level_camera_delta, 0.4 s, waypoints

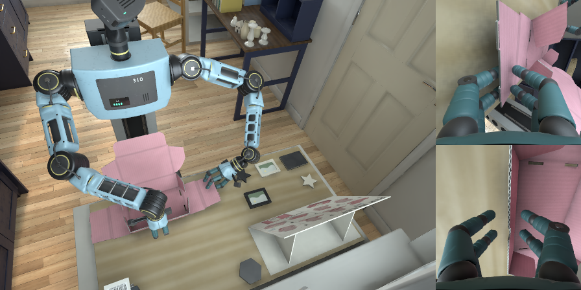R -145 975 409, -5 99 13, -38 -14 92, 38, tips 19 -27 131, 19 27 131, -19 27 131, -19 -27 131. L 39 1006 609, -75 58 -30, -54 -81 -22, 8, tips 19 13 130, 19 -11 130, -19 -11 130, -19 11 130. Base. Camera 1051, 6 77 63, 100 -8 0

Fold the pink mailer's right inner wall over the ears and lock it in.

R470454505501456497529t500485500i500515500m500515500r500485500 L500500500500500500503t500501500i500498501m500497502r500503502 B500500500
